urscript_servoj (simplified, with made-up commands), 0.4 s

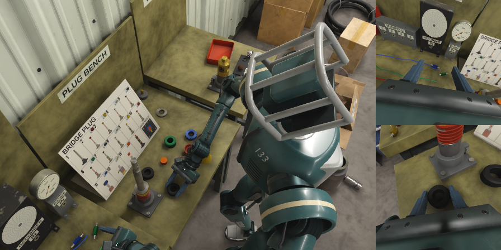R joints 13 44 -66 105 -3 -23 -139, 381 -87 19, 58 54 -61, 69 -73 1, 51. L joints 49 54 -59 105 -143 36 35, 601 194 279, 80 -37 -46, -42 -91 1, 69. Torso joints 453. Base. Camera 324 502 1299, -1 -58 -81, -100 3 -1
right: servoj([0.2228, 0.7730, -1.1446, 1.8323, -0.0474, -0.4030, -2.4301])
right: rq_move(137)
left: servoj([0.8617, 0.9373, -1.0219, 1.8350, -2.4970, 0.6218, 0.6136])
left: rq_move(94)
set_torso([0.453])
set_base([0.000, 0.000, 0.0000])

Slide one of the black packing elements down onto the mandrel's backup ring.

right: servoj([0.2493, 0.8103, -1.1561, 1.9064, -0.0165, -0.4505, -2.4279])
right: rq_move(141)
set_base([0.000, 0.000, -0.0001])
